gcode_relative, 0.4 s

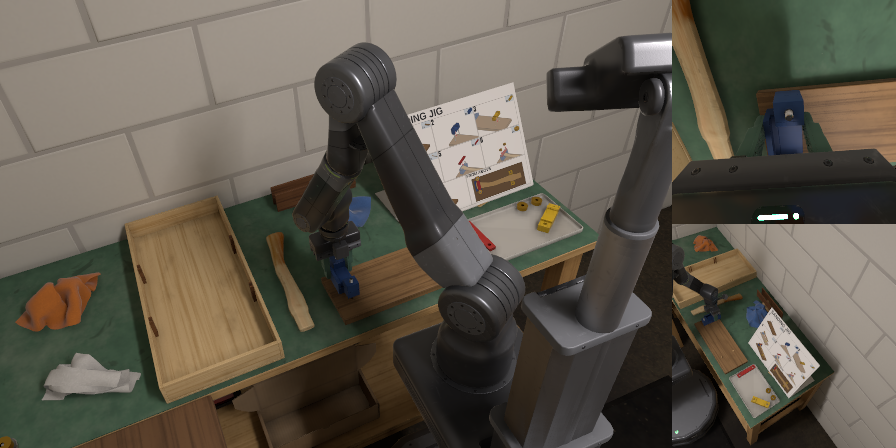R 426 151 63, 0 0 -100, 3 -100 0, 43. Base. Camera -489 429 1050, 72 -22 -66, -36 -93 -7

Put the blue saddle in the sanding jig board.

G91 G1 X0.2 Y0.9 Z-13.0 A0.0 B0.0 C0.0 S33.4
